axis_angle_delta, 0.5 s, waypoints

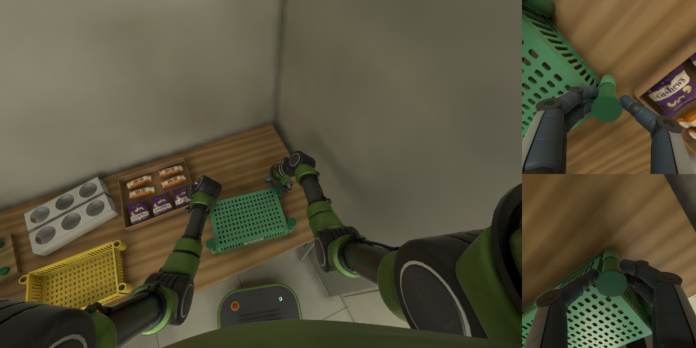R 564 -154 87, 0 0 -100, -40 -92 0, 30, tips 0 -23 145, 12 23 146, -12 25 146. L 522 174 88, 0 0 -100, 59 81 0, 30, tips 0 23 144, 12 -24 146, -12 -23 146. Base. Camera 101 -10 1021, 50 -7 -86, -14 -99 0

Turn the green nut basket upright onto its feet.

right position: -0.2 -0.2 3.4; rotation: -0.44 -0.54 0.72 4.1; gripper: 3.8; thumb: 0.0 -0.4 0.1; index: 0.0 0.5 0.1; middle: 0.0 0.2 0.0
left position: -0.3 -1.1 3.4; rotation: 0.38 0.12 -0.92 2.8; gripper: 5.1; thumb: 0.0 1.1 0.1; index: 0.0 -1.0 0.1; middle: 0.0 -1.1 0.1
base: 0.0 0.0 0.0
